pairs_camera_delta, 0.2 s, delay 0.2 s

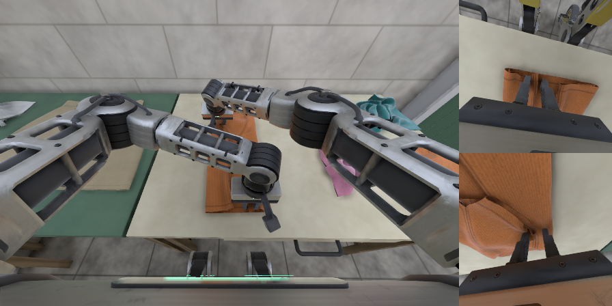R -42 -133 652, 1 20 98, -100 0 1, 28. L 60 149 441, 0 62 78, -100 -1 0, 22. Base. Head 0 52. Camera 1241, 0 -62 -79

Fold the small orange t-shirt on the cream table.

R: position x=-26 y=+0 z=-4 rotation rx=+1.9 ry=+0.1 rz=+0.1 grip=+3 | L: position x=-25 y=-2 z=-3 grip=+8
